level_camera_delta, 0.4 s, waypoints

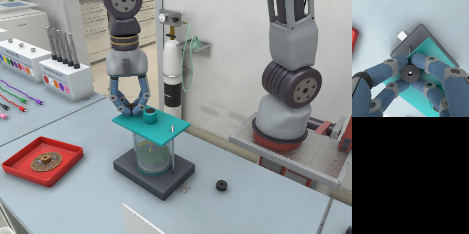R -110 331 577, 0 100 1, 99 0 15, 5, tips 19 -11 147, 18 10 148, -18 9 147, -18 -9 147. Base. Camera 511, 0 53 85, 100 0 0

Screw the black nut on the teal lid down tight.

R500500500500546500495t500519492i500475486m500477487r500523487 B500500500
